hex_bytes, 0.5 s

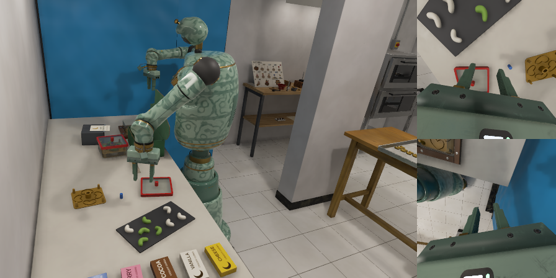R -330 496 1874, -1 100 0, -79 0 62, 31. L -186 597 937, 0 100 -1, -100 0 3, 49. Base. Camera 715, 4 40 91, 99 -10 0

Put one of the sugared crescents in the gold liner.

800800800800800800B788DC5E69588137FCC7A8E2800800800
